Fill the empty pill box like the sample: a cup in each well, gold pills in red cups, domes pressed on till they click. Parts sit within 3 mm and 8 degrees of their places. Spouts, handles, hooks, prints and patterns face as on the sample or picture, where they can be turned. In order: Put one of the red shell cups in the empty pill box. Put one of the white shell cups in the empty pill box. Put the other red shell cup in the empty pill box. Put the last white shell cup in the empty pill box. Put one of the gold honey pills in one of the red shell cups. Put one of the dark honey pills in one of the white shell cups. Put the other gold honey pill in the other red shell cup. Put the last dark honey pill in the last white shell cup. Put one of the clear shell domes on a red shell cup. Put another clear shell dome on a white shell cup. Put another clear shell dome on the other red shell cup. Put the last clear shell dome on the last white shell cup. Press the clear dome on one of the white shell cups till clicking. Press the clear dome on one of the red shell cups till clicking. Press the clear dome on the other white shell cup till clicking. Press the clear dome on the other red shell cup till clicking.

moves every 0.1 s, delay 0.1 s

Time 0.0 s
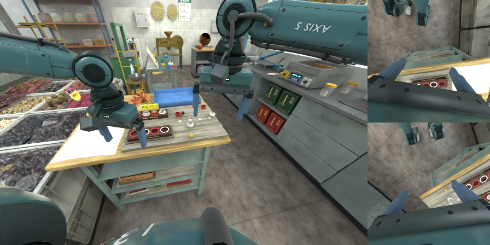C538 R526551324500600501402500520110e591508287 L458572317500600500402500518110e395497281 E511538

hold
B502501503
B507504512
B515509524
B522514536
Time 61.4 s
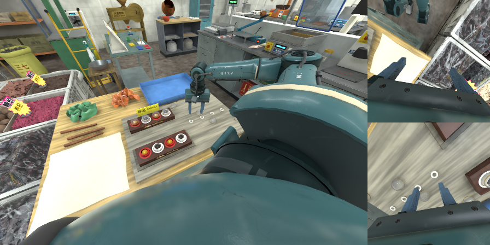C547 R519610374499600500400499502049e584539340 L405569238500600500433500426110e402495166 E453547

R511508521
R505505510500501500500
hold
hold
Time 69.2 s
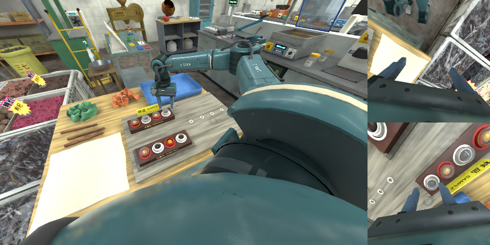C547 R480604379500600499400500506049e550537354 L405569238500600500433500426110e402495166 E453547

R512514544
R511516539
R508516528
R504514517
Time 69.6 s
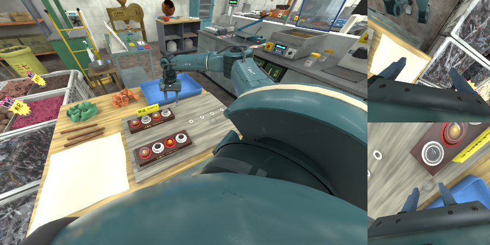C547 R485610397500600499400500506049e546540354 L405569238500600500433500426110e402495166 E453547

R502508508
hold
hold
hold
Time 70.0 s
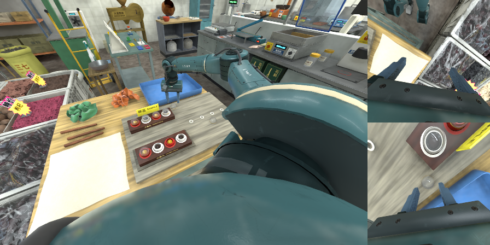C547 R486613400500600500400500506049e544542354 L405569238500600500433500426110e402495166 E453547

R500509498
R501517497
R501518498
R500514500
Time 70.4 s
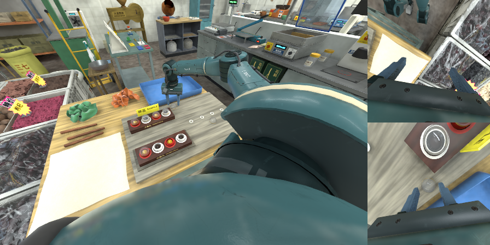C547 R486618399500600500400500506049e544543354 L405569238500600500433500426110e402495166 E453547

R500510500
R500506500
R500503500
hold
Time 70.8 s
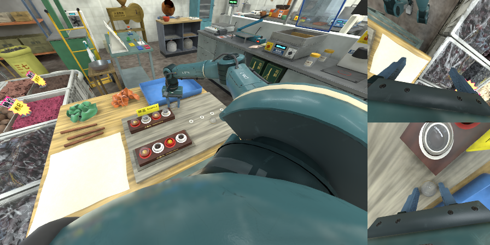C547 R486622399500600500400500506049e543545354 L405569238500600500433500426110e402495166 E453547

R500501500500500500486
hold
hold
hold
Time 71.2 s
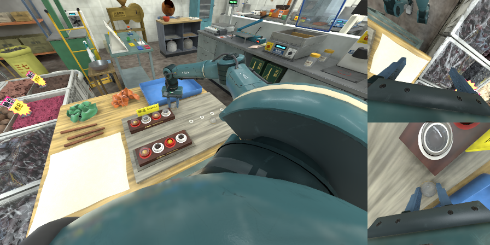C547 R486622399499600500400499506038e543546354 L405569238500600500433500426110e402495166 E453547

R501499500
R500489500
R499478498
R498468487e511483501
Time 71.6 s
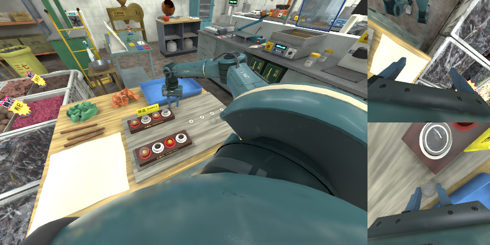C547 R486619399500600500400500506037e543545354 L405569238500600500433500426110e402495166 E453547

R496465474
R493470462
R492478454
R492485450
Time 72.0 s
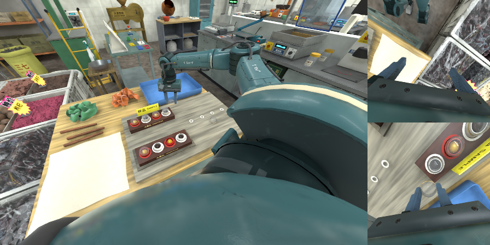C547 R484605386500600500400500506037e550538354 L405569238500600500433500426110e403494166 E453547

R492489449
R491492448
R491495448
R491498447
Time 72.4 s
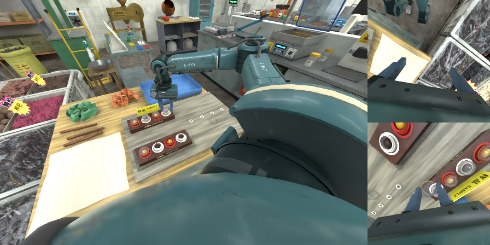C547 R481600364500600501400500506037e555536353 L405569238500600500433500426110e403494166 E453547

R491500447e491497502
R491502447e486496502
R491504448
R492508450
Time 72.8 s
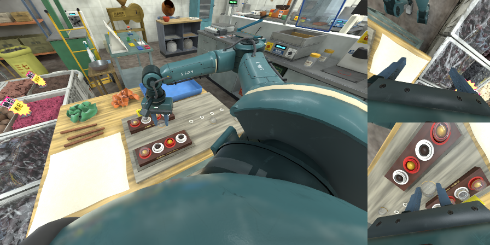C547 R477601341500600501400500506037e551534354 L405569238500600500433500426110e402494166 E453547

R493510455
R495513467
R497512480
R499507491
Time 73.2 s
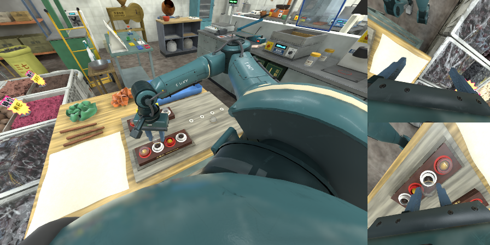C547 R474605324500600500400500506037e542536355 L405568238500600500433500426110e403494165 E453547

hold
R500500500
hold
R500501500
R500507500
R500513500
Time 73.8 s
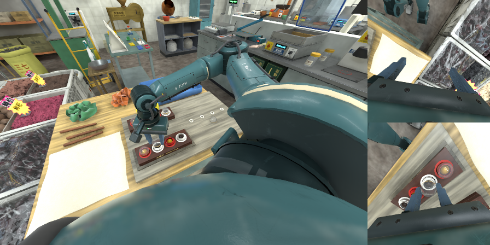C547 R474606323500600500400500506037e541537355 L405568238500600500433500426110e403494165 E453547

R500512500
R500508500
R500505500
R500504500500500500509
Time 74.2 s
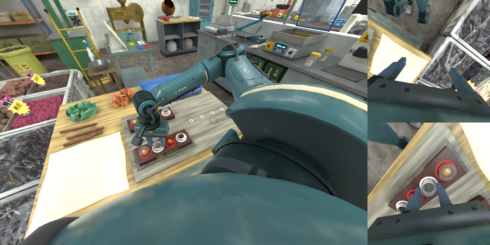C547 R474611323500600500400500506037e540539355 L405568238500600500433500426110e403494165 E453547

hold
hold
hold
R500498500
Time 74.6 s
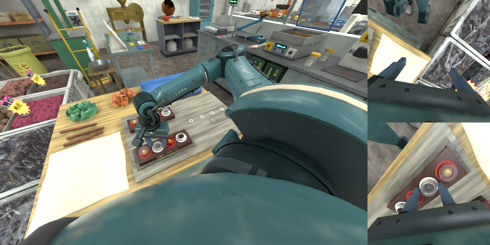C547 R474612323500600500400500506046e540539355 L405568238500600500433500426110e403494165 E453547

R500488500
R502478502
R513476510
R527480519500500500503
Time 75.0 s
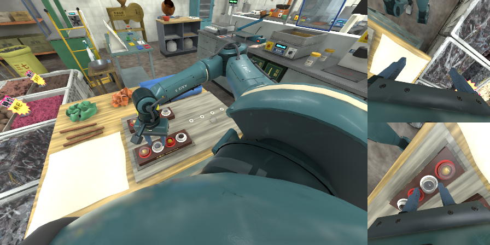C547 R475607323500600500400500506046e541537355 L405568238500600500433500426110e403494165 E453547

R537487525
R543494529
R545499530
R546501531
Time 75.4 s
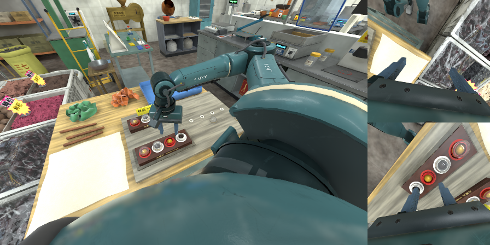C547 R489601333499600500400499506049e562536351 L405568238500600500433500426110e403494165 E453547

R546503530
R545504530
R545505531
R545506531
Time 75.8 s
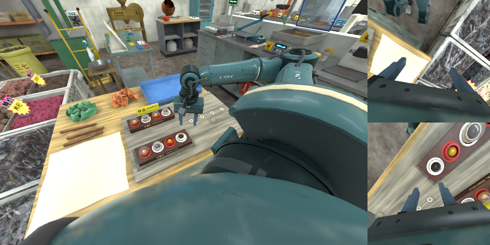C547 R509602347499600500400499506049e584539340 L405568238500600500433500426110e403494165 E453547

R544508530e527504473
R544510530e521506476
R542513529e517505480
R538516526
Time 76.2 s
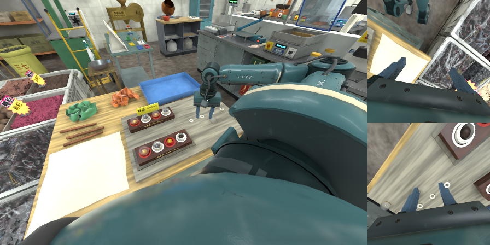C547 R529605360499600500400500506049e597540328 L405568238500600500433500426110e403494165 E453547

R529516519
R519513512
R509507506
hold
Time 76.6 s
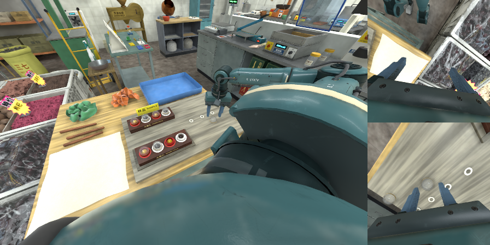C547 R542612369500600500400500506049e600541324 L405568238500600500433500426110e403494165 E453547

hold
hold
hold
R500508501
